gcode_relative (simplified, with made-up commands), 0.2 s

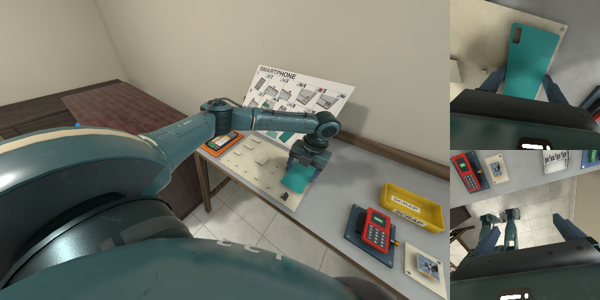R 330 -340 259, 0 0 -100, 0 -100 0, 110. L 539 85 18, 0 -1 -100, 0 -100 1, 78. Base. Camera 91 56 460, 54 49 -68, 67 -74 0

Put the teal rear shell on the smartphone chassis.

T2 G91 G1 X0.0 Y0.0 Z0.0 A0.0 B0.0 C0.0 S73.1
